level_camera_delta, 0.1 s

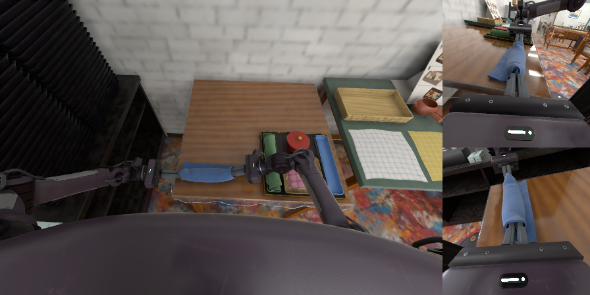R 45 703 280, -87 50 2, 7 8 99, 5. L -188 709 272, 98 20 4, 5 -5 -100, 4. Base. Head 3 60. Camera 1433, 0 87 50, 100 0 0

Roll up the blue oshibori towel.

R500500500500500500501 L498500500499501501501 B500500500
